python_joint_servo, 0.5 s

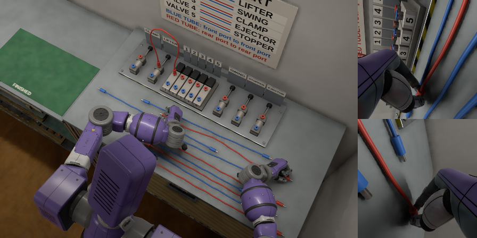R joints 108 62 -92 100 22 -74 42, 598 -423 18, 5 -68 -73, 100 -1 8, 0, tips 12 36 124, 17 58 126, 6 44 68, -10 41 60. L joints 109 22 -94 96 25 -107 57, 587 138 18, 4 68 -73, -100 -1 -7, 0, tips 12 -37 124, 16 -59 126, 6 -43 69, -10 -40 61. Torso joints 359. Base. Camera 16 -322 1482, 36 25 -90, 52 -86 -3
right.servo_j([1.879, 1.081, -1.600, 1.740, 0.381, -1.297, 0.725])
right.gripper.move(0.000)
right.move_thumb(0.012, 0.036, 0.124)
right.move_index(0.017, 0.058, 0.126)
right.move_middle(0.006, 0.044, 0.068)
right.move_ring(-0.010, 0.041, 0.060)
left.servo_j([1.898, 0.386, -1.633, 1.673, 0.433, -1.874, 0.991])
left.gripper.move(0.000)
left.move_thumb(0.012, -0.037, 0.124)
left.move_index(0.016, -0.059, 0.126)
left.move_middle(0.006, -0.043, 0.069)
left.move_ring(-0.010, -0.040, 0.061)
torso.move(0.359)
base.move(0.000, 0.000, 0.000)

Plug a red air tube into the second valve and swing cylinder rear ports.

right.servo_j([1.962, 1.102, -1.497, 1.698, 0.654, -1.342, 0.765])
right.move_thumb(0.015, 0.047, 0.121)
right.move_index(0.018, 0.044, 0.121)
right.move_middle(0.006, 0.044, 0.063)
right.move_ring(-0.010, 0.042, 0.055)
left.servo_j([1.924, 0.424, -1.450, 1.672, 0.585, -1.918, 1.133])
left.move_thumb(0.016, -0.048, 0.121)
left.move_index(0.018, -0.045, 0.121)
left.move_middle(0.006, -0.043, 0.064)
left.move_ring(-0.010, -0.041, 0.057)
torso.move(0.360)
